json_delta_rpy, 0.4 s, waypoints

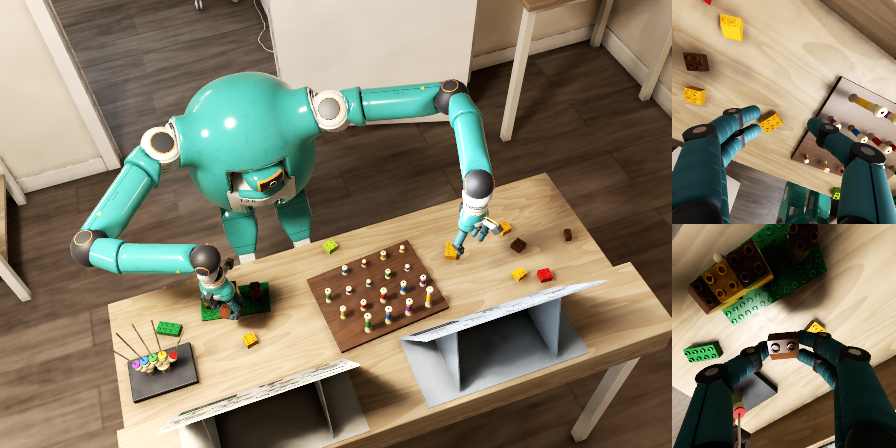R 468 -169 870, 0 1 -100, 56 83 1, 25, tips 0 -22 145, 12 20 146, -12 21 146. L 483 492 908, 0 0 -100, 48 -88 0, 52, tips 0 35 146, 12 -34 147, -12 -34 147. Base. Camera 1414 -35 2362, -60 11 -79, 26 96 -6

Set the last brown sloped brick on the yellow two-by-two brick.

{"right": {"position": {"x": -30.8, "y": -2.7, "z": 9.3}, "rotation": {"roll": 0.0, "pitch": -0.2, "yaw": -25.3}, "grip": 0.08, "thumb": {"thumb_x": 0.0, "thumb_y": 24.4, "thumb_z": -10.3}, "index": {"index_x": 0.0, "index_y": -21.8, "index_z": -8.5}, "middle": {"middle_x": 0.0, "middle_y": -20.0, "middle_z": -7.9}}, "left": {"position": {"x": -0.1, "y": 0.0, "z": 0.1}, "thumb": {"thumb_x": 0.0, "thumb_y": 0.3, "thumb_z": 0.0}, "index": {"index_x": 0.0, "index_y": -0.3, "index_z": 0.0}, "middle": {"middle_x": 0.0, "middle_y": 0.4, "middle_z": 0.2}}, "base": {"forward": -0.1, "left": -0.2, "turn_left": 0.0}}
